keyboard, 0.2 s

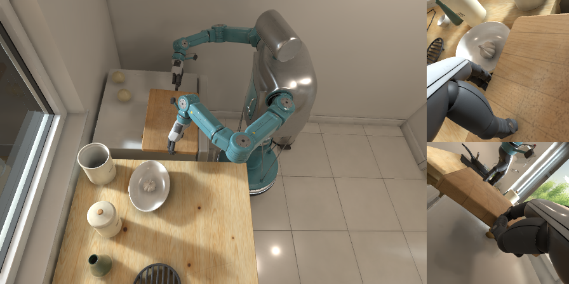R -77 1126 1058, -7 89 -45, -14 -45 -88, 0, tips 32 78 95, 26 92 125, 5 40 64. L -43 1094 697, 11 98 16, 46 -20 87, 72, tips 16 -19 125, 16 -110 121, 1 -102 125. Camera 2086, 9 84 54, 99 -11 0

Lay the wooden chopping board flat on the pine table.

R> d6 r1 s39 L> d4 s39 x25 thumb -1 8 0 index 0 -5 -1 middle 0 -3 -1
